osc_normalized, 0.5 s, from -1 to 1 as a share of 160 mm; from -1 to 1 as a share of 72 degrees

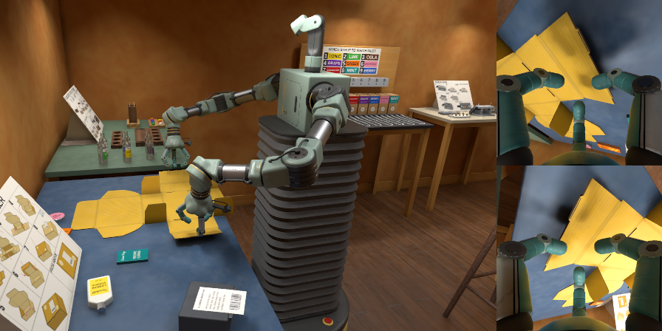R 527 -285 57, 0 35 -94, -1 94 35, 42, tips 0 -26 132, 26 15 132, -26 15 132. L 519 254 57, 0 -35 -94, -2 94 -35, 42, tips 0 27 132, 26 -15 133, -26 -15 132. Base. Camera 692 1283 660, -29 -89 -35, -95 30 5

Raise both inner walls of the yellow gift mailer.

[0.002, -0.034, -0.052, 0.002, 0.001, 0.000, 0.38, 0.000, -0.023, 0.004, 0.000, 0.000, 0.000, 0.000, 0.000, 0.000, 0.000, 0.028, -0.051, -0.005, -0.004, 0.001, 0.38, 0.000, 0.016, -0.001, 0.000, 0.000, 0.000, 0.000, 0.000, 0.000, 0.000, 0.000, 0.000]
